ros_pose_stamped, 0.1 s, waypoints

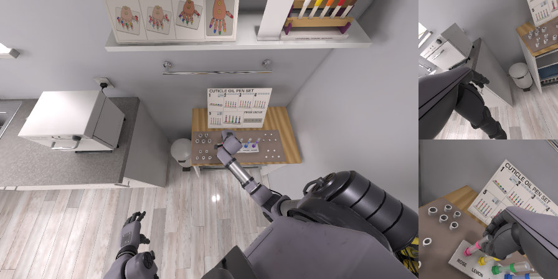R 418 -329 142, 1 0 -100, 80 -60 1, 7, tips 14 37 124, 22 61 125, 5 56 124, -12 43 56, -28 40 51. L 301 259 229, 0 0 -100, -97 26 0, 96, tips 15 12 123, 26 -105 124, 5 -106 125, -16 -106 122, -40 -102 103. Base. Camera 206 -37 961, 31 -25 -92, -63 -78 0
right_pose: {position: {x: 0.4176, y: -0.3294, z: 0.1424}, orientation: {x: 0.893, y: 0.450, z: 0.003, w: 0.004}}
right_gripper: {position: 0.0068}
right_thumb: {thumb_x: 0.0145, thumb_y: 0.0370, thumb_z: 0.1239}
right_index: {index_x: 0.0217, index_y: 0.0614, index_z: 0.1253}
right_middle: {middle_x: 0.0050, middle_y: 0.0562, middle_z: 0.1240}
right_ring: {ring_x: -0.0117, ring_y: 0.0426, ring_z: 0.0556}
right_little: {little_x: -0.0277, little_y: 0.0397, little_z: 0.0512}
left_pose: {position: {x: 0.3009, y: 0.2592, z: 0.2293}, orientation: {x: 0.610, y: -0.793, z: 0.001, w: 0.001}}
left_gripper: {position: 0.0960}
left_thumb: {thumb_x: 0.0150, thumb_y: 0.0120, thumb_z: 0.1231}
left_index: {index_x: 0.0259, index_y: -0.1054, index_z: 0.1244}
left_middle: {middle_x: 0.0050, middle_y: -0.1062, middle_z: 0.1253}
left_ring: {ring_x: -0.0161, ring_y: -0.1063, ring_z: 0.1217}
left_little: {little_x: -0.0397, little_y: -0.1020, little_z: 0.1032}
base: {forward: 0.0000, left: 0.0000, turn_left: 0.000}

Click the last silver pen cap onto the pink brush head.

right_pose: {position: {x: 0.4143, y: -0.3279, z: 0.1343}, orientation: {x: 0.893, y: 0.449, z: -0.001, w: 0.006}}
right_gripper: {position: 0.0000}
right_thumb: {thumb_x: 0.0179, thumb_y: 0.0607, thumb_z: 0.1139}
right_index: {index_x: 0.0207, index_y: 0.0473, index_z: 0.1203}
right_middle: {middle_x: 0.0050, middle_y: 0.0474, middle_z: 0.1199}
right_ring: {ring_x: -0.0115, ring_y: 0.0418, ring_z: 0.0561}
right_little: {little_x: -0.0272, little_y: 0.0389, little_z: 0.0517}
left_pose: {position: {x: 0.3004, y: 0.2600, z: 0.2304}, orientation: {x: 0.612, y: -0.791, z: -0.001, w: 0.001}}
left_thumb: {thumb_x: 0.0150, thumb_y: 0.0119, thumb_z: 0.1231}
base: {forward: -0.0002, left: 0.0000, turn_left: 0.000}
